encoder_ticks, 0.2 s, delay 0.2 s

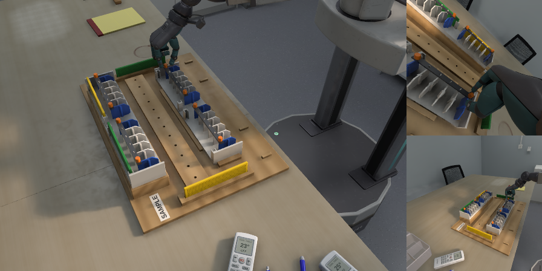R joints 28 81 49 21 -50 -37, 621 -226 89, -1 1 -100, 100 0 -1, 6, tips 15 30 122, 15 66 123, 7 36 86, -9 31 78, -18 32 69. Torso joints 621. Base. Camera 948 701 774, -30 -62 -73, -89 45 -1
2363,2972,49,2292,1475,1628,6,15,30,122,15,66,123,7,36,86,-9,31,78,-18,32,69,621,0,0,2048

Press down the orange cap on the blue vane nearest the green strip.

2390,2980,37,2362,1451,1595,6,15,29,122,15,66,123,7,36,86,-9,31,77,-17,32,71,621,0,0,2048
